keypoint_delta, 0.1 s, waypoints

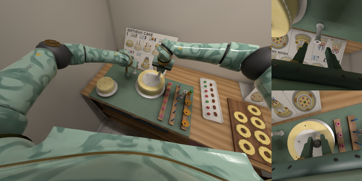R 165 438 436, 13 94 32, 92 1 -40, 22. L -19 489 544, 25 77 59, -92 0 39, 50. Base. Camera 615, 0 84 54, 100 0 0

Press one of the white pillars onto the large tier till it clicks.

R501520501519499492479499510 L501499501498503497498503498 B500500500
